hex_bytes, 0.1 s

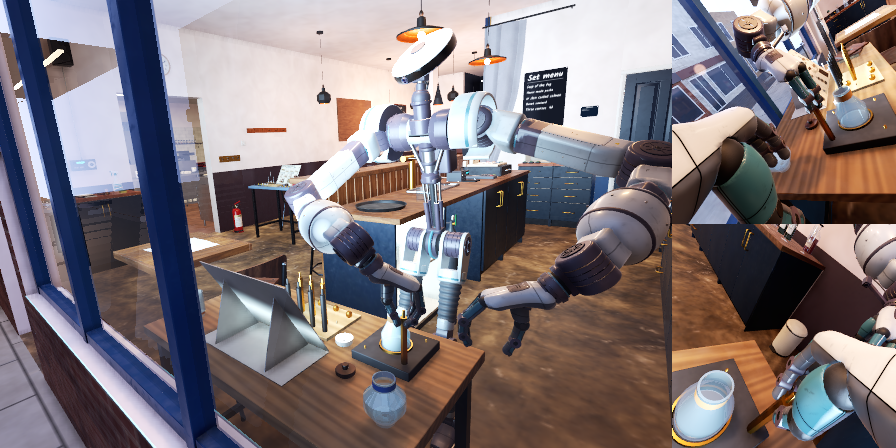R 148 459 849, 3 100 0, 100 -3 -7, 5, tips 20 45 153, 34 72 154, 9 68 153. L 312 447 709, -26 96 6, 95 26 -19, 68, tips 21 -14 153, 34 -102 155, 9 -102 154. Base. Camera 1338, -1 22 98, 100 6 0

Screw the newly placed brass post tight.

80E8027F480F7D89EEFFF8008008008008008008008008008008008008008008006DE800800800800800800800800800800800800
